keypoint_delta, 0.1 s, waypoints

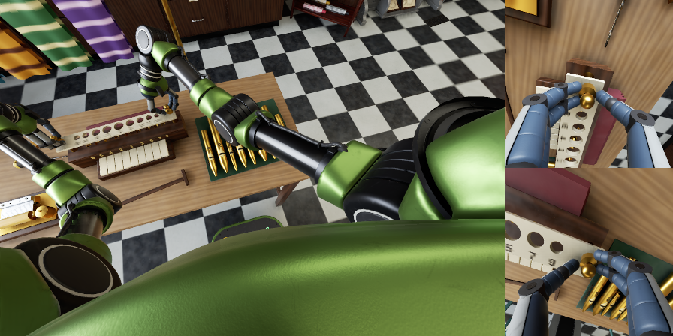R -322 604 486, 1 100 1, 68 -1 74, 21, tips 0 -22 145, 12 16 146, -12 17 146. L -698 604 351, 1 100 0, -46 1 89, 19, tips 0 18 145, 12 -19 146, -12 -18 146. Base. Head -16 68. Camera 751, 0 93 37, 100 0 0

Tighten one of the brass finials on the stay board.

R501499501508500513486501480t500513496i500491497m500492497 L501500501505500497492500502t500497498i500502500m500503499 B500501500
